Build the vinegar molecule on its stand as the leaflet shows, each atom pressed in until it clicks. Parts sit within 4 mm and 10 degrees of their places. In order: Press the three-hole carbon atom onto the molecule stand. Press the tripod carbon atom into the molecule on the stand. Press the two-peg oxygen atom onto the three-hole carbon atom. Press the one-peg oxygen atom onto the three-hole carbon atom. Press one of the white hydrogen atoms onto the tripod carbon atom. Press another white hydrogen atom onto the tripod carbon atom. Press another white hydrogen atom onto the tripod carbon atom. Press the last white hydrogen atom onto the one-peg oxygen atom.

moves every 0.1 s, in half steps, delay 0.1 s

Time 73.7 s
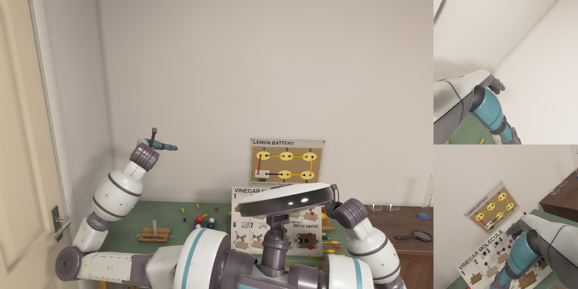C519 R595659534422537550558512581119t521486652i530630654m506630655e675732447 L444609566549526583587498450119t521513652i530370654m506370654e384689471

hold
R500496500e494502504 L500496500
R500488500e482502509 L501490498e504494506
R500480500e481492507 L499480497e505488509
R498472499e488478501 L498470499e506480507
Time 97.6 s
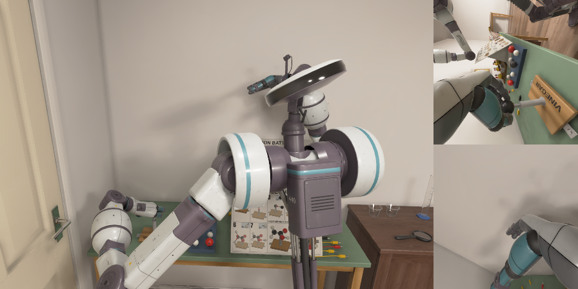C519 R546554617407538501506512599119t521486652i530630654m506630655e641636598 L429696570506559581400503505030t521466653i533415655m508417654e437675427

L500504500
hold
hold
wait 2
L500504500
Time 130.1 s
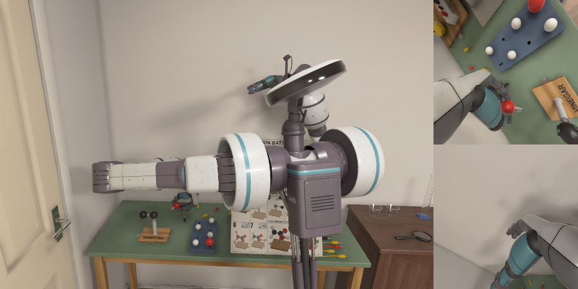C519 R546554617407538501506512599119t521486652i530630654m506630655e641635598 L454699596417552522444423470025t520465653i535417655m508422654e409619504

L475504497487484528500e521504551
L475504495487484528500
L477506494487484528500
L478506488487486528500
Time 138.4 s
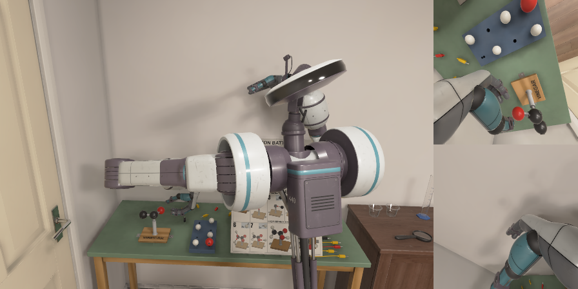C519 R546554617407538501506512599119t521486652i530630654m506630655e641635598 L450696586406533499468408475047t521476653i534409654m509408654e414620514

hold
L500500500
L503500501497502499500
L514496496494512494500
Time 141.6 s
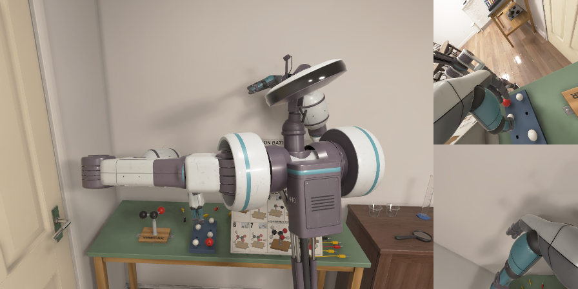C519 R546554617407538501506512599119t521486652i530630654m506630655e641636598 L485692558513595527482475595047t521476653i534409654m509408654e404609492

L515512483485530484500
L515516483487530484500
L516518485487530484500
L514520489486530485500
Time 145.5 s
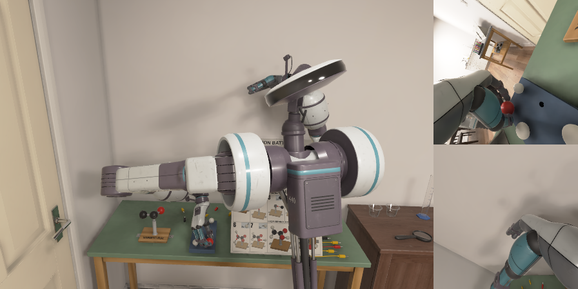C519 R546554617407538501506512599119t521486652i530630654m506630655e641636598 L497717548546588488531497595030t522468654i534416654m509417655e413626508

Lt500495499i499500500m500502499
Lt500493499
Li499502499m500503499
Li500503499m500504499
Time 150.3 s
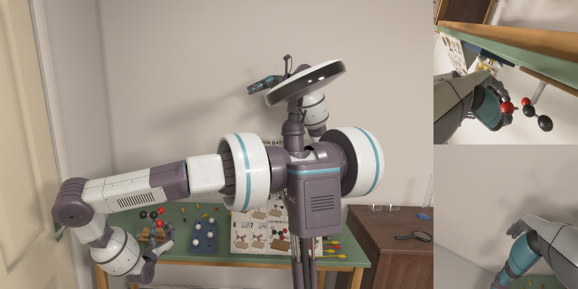C519 R546554617407538501506512599119t521486652i530630654m506630655e641635598 L440702551472454584414473456026t520465653i533418654m508419654e401617452

L498500504
hold
hold
hold
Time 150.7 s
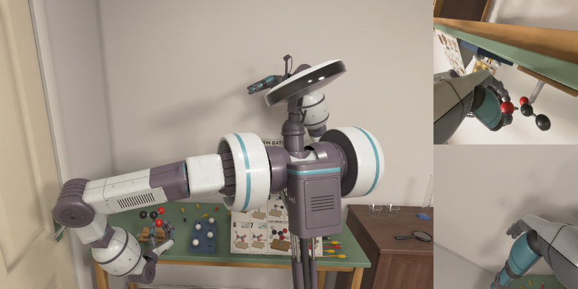C519 R546554617407538501506512599119t521486652i530630654m506630655e641636598 L439702552470453583415474455026t520465653i533418654m508419654e401617453

hold
L498500504501500502500
L497502507500498504500
L497502509500498507500
L495502510501498509500
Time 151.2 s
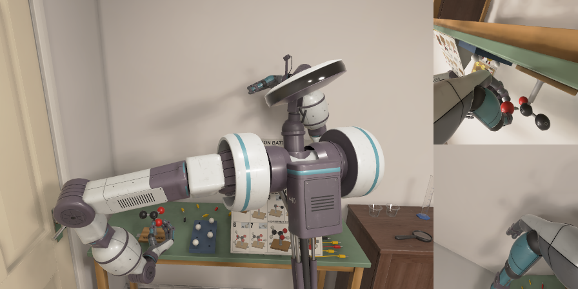C519 R546554617407538501506512599119t521486652i530630654m506630655e641636598 L439702553471452583416472454026t520465653i533418654m508419654e401618453

L495500510502498506500
L497500507
hold
hold
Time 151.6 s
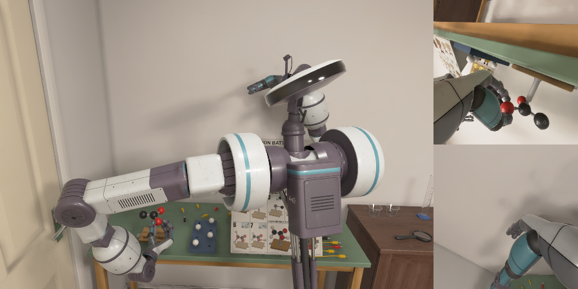C519 R546554617407538501506512599119t521486652i530630654m506630655e641636598 L438702555471451582417470453026t520465653i533418654m508419654e401618454

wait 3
L498500501
L495500503498498501500
L494500506
L495500508
L495500508
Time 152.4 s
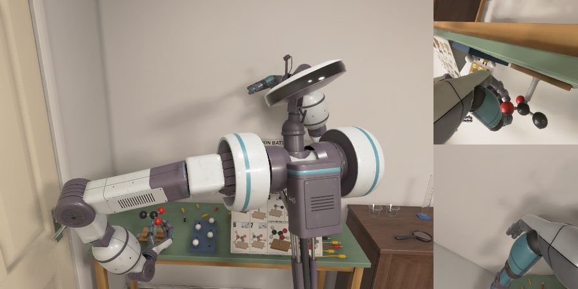C519 R546554617407538501506512599119t521486652i530630654m506630655e641636598 L437702555471451582418469452026t520465653i533418654m508419654e401618454

L497500507
L498500504
hold
hold
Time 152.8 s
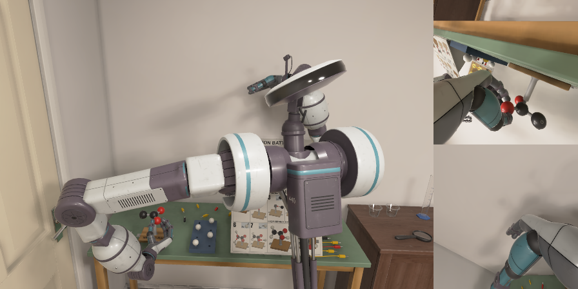C519 R546554617407538501506512599119t521486652i530630654m506630655e641636598 L437702557471451582418469453026t520465653i533418654m508419654e401618454

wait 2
L498500504
L497500507
L494498513
L492496517t503466488
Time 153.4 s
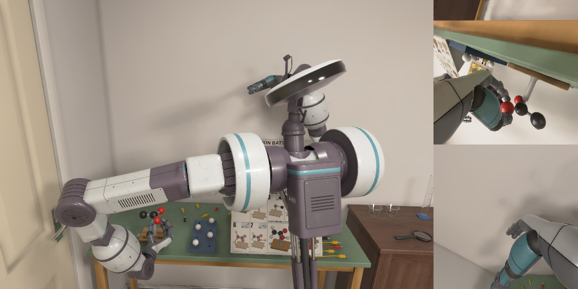C519 R546554617407538501506512599119t521486652i530630654m506630655e641636598 L436702557471451582418469453026t520465653i533418654m508419654e401618454

L490494521
L489494524
Lt506466487
L491494520
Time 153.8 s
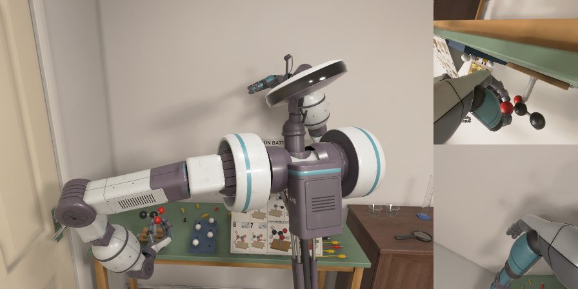C519 R546553616407538501506512599119t521486652i530630654m506630655e641635598 L436702558471451582418469453026t518465653i533418654m508418654e401618455

L495496510
L498498501
L502500496
L503500493
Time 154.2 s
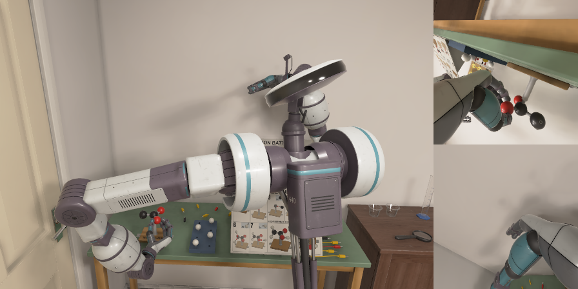C519 R546554617407538501506512599119t521486652i530630654m506630655e641635598 L436702558471451582418469453026t520465653i533418654m508418654e401618454

L503500493
L504500495
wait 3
L502500496t502482495i499509498m500509497
L501500497t500499500i500501500m500501500
Lt500501500i500499500m500499500
L500500500
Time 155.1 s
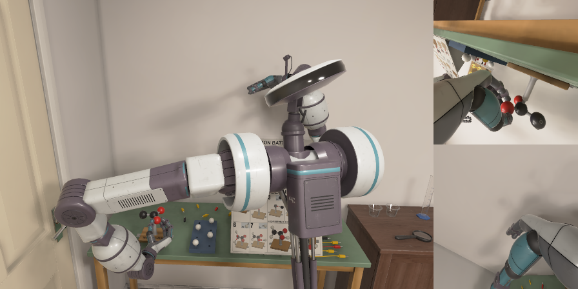C519 R546554617407538501506512599119t521486652i530630654m506630655e641636598 L436702557471451582418469453028t520466653i534417655m508418655e401618454

L500500500t500500499i499499500m500500499
Lt500501500m500499500
Lt500505500i500495500m500495500
Lt501507500i500493499m500493500
Lt501505500m501495500
Li500498500m501499500
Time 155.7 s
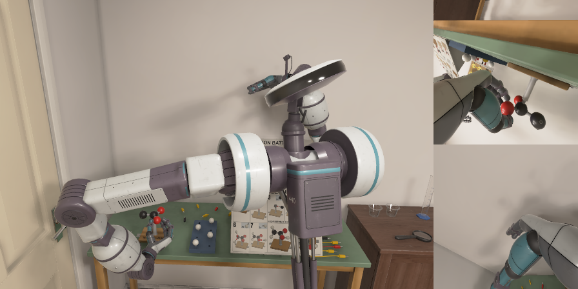C519 R546554617407538501506512599119t521486652i530630654m506630655e641636598 L436702557471451582418469452038t520471653i534412655m508412655e401618454

Lt501498500i500501500m501502500
L502502496t501497500i500500501m500501499
L505506490t501488498i499504499m500505498
L507508481t500500501i500502500m500501500
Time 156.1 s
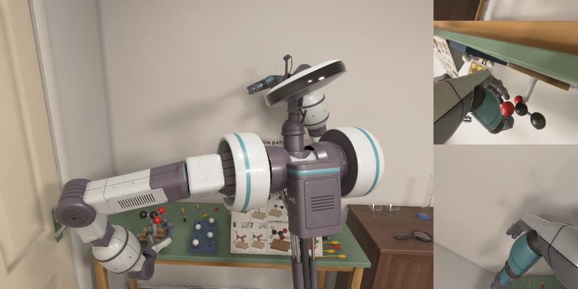C519 R546554617407538501506512599119t521486652i530630654m506630655e641636598 L437702557471451582418469452040t521471653i534410655m509412654e401618454

L509510473t500496499i500503499m500502500
L513514465500502500500t500505501i501501500m500499501
L518514462498504497500
L523510462494510494500t500504501i500500501
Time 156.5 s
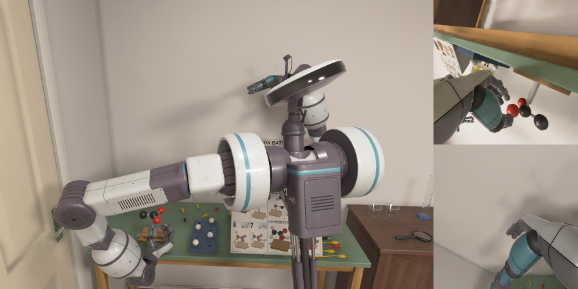C519 R546554617407538501506512599119t521486652i530630654m506630655e641636598 L440705549472452583417469454035t522469653i534413654m509413654e401619452

L530506462491514489500
L538502466486520485500
L543498470485526484500
L546494475484528482500
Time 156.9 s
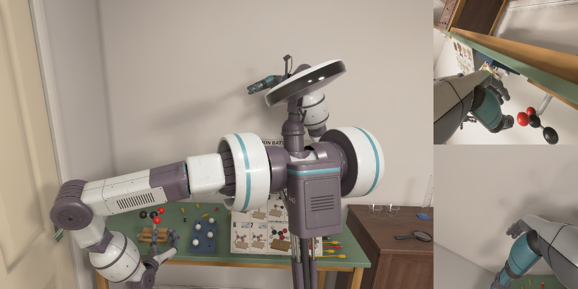C519 R546554617407538501506512599119t521486652i530630654m506630655e641636598 L447706543478462590410473466038t521471653i534413655m509413654e401617448

L552494481483528480500
L552494485483528480500
L553494487483530480500
L553498490483530480500
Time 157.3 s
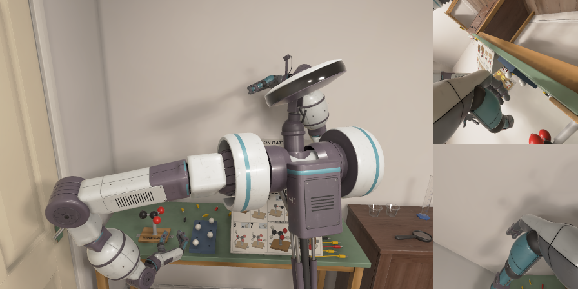C519 R546554617407538501506512599119t521486652i530630654m506630655e641636598 L460706538495478597401486491038t521471653i534413655m509413654e401611443

L553500494483530480500
L553504497483530480500
L550510501483530480500
L544520505483528480500
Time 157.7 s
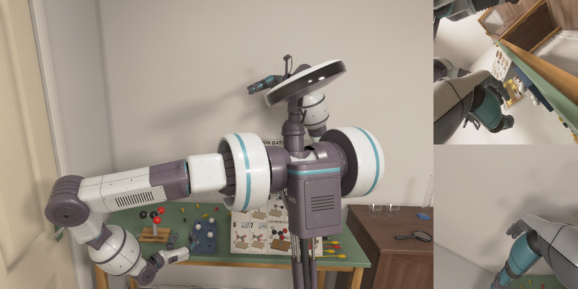C519 R546554617407538501506512599119t521486652i530630654m506630655e641636598 L471707537511489599401499511038t521471653i534413655m509413654e401611444

L536528512485526484500
L528530513489520486500
L519528514492514488500
L510522512496508493500
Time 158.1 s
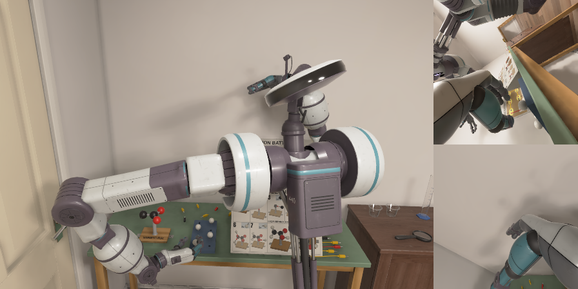C519 R546554617407538501506512599119t521486652i530630654m506630655e641635598 L479713539526497596404513526038t521471653i534413655m509413654e401616451

L505514508
L502508503498502501500
hold
L500500500500500500500
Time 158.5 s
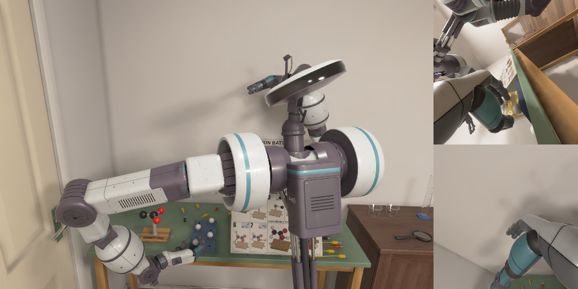C519 R546554617407538501506512599119t521486652i530630654m506630655e641636598 L480716540529498596405515529038t521471653i534413655m509413654e401619456

hold
hold
hold
L499502503
L500504507500498500500
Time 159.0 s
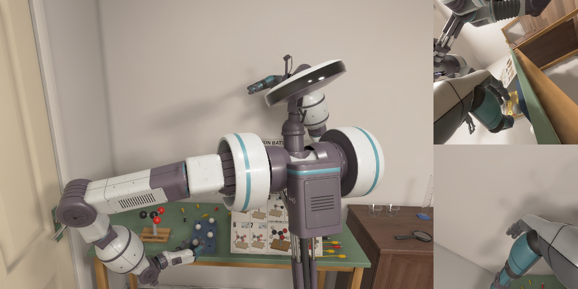C519 R546554617407538501506512599119t521486652i530630654m506630655e641636598 L480716540529498596405515529038t521471653i534413655m509413654e401619456

L502510511501498497500
L503514512501498497500
L504514514e503514527
L504514517e502512522
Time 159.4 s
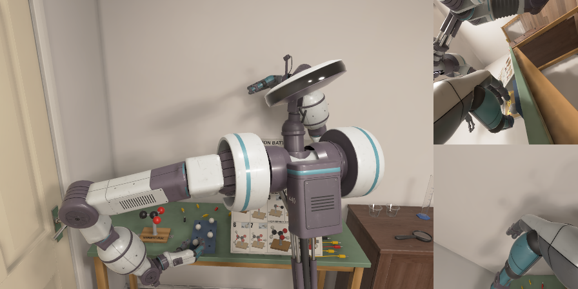C519 R546554617407538501506512599119t521486652i530630654m506630655e641636598 L480718543528497596405516528038t521471653i534413655m509413654e402622458

L505512516e504512517
L505512511
L501508509
L500508504
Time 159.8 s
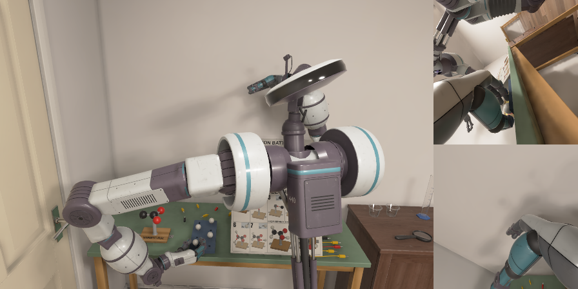C519 R546554617407538501506512599119t521486652i530630654m506630655e641635598 L481721546528497596405516528038t521471653i534413655m509413654e402624462

hold
L501500502
Lt500497500i500503500m500501500
Lt500494500i500506500m500504500
Li500506500
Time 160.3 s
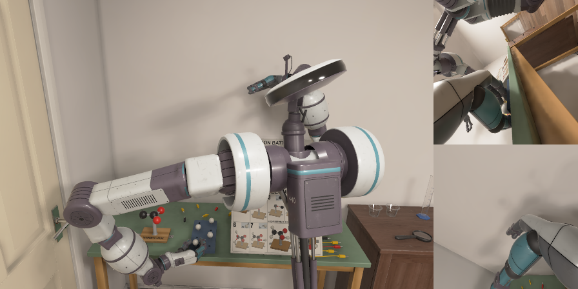C519 R546554617407538501506512599119t521486652i530630654m506630655e641635598 L481721546528497596405516528037t521471653i534413655m509413654e403625463

Lt500495500i500506500m500504500
Lt500496500i500506500m500504500
Lt500496500i500506500m500504500
Lt500496500i500507500m500504501
